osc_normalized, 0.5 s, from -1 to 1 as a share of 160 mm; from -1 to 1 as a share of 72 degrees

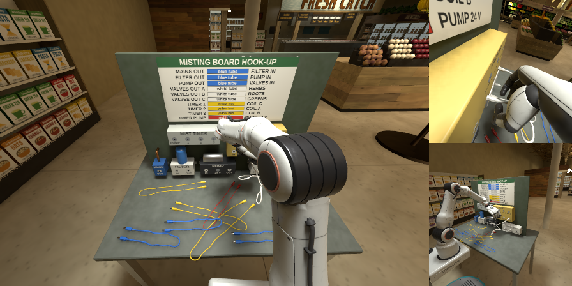R 690 0 1014, 37 0 -93, -2 -100 -1, 11, tips 25 44 154, 25 90 156, 9 62 105, -14 57 93, -30 55 84. Base. Camera 29 161 1584, 80 3 -59, 4 -100 0

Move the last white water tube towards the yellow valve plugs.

[-0.628, -0.398, 0.109, 0.004, -0.002, -0.116, 0.85, 0.000, 0.000, 0.000, 0.000, 0.000, 0.000, 0.000, 0.000, 0.000, 0.000, 0.000, 0.000, 0.000, 0.000, 0.000, 0.000, 0.000, 0.000]
